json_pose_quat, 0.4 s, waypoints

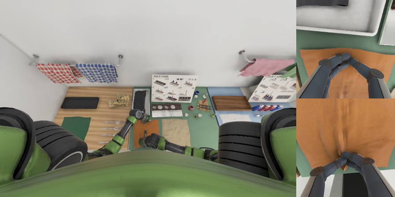R 147 27 16, 0 -1 -100, 0 -100 1, 0, tips 0 -6 141, 12 1 145, -12 8 142. L 332 29 16, 0 2 -100, 0 -100 -2, 0, tips 0 14 144, 12 2 145, -12 1 145. Base. Head 0 63. Camera 94 0 960, 46 0 -89, 0 -100 0
{"right": {"position": [0.147, 0.027, 0.016], "rotation": [0.007, 1.000, -0.002, 0.001], "gripper": 0.000, "thumb": [0.000, -0.006, 0.141], "index": [0.012, 0.001, 0.145], "middle": [-0.012, 0.008, 0.142]}, "left": {"position": [0.332, 0.029, 0.016], "rotation": [0.011, -1.000, 0.002, -0.001], "gripper": 0.000, "thumb": [0.000, 0.014, 0.144], "index": [0.012, 0.002, 0.145], "middle": [-0.012, 0.001, 0.145]}, "base": [0.000, 0.000, 0.000], "head": [0.002, 1.093]}

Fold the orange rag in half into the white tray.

{"right": {"rotation": [0.008, 1.000, -0.002, 0.000], "thumb": [0.000, 0.012, 0.131], "index": [0.012, -0.020, 0.134], "middle": [-0.012, -0.001, 0.139]}, "left": {"position": [0.333, 0.029, 0.019], "rotation": [0.009, -1.000, 0.002, -0.001], "thumb": [0.000, 0.009, 0.145], "index": [0.012, 0.000, 0.147], "middle": [-0.012, 0.000, 0.147]}}
